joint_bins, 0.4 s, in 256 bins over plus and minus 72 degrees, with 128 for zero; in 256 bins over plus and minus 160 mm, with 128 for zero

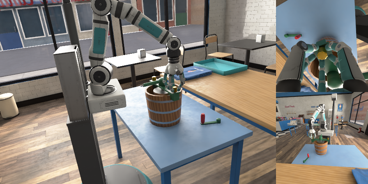R joints 14 4 124 0 52 -129, 453 -100 990, 0 0 -100, -42 91 0, 40, tips 0 -28 147, 26 -8 147, 16 22 146, -16 23 146, -26 -9 147. Torso joints 645. Base. Camera 38 -1109 1412, 18 91 -37, 97 -23 -10

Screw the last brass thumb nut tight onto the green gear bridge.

128 128 128 128 128 69 54 128 132 128 124 129 128 127 126 128 129 125 128 131 129 128 128 128 128 128
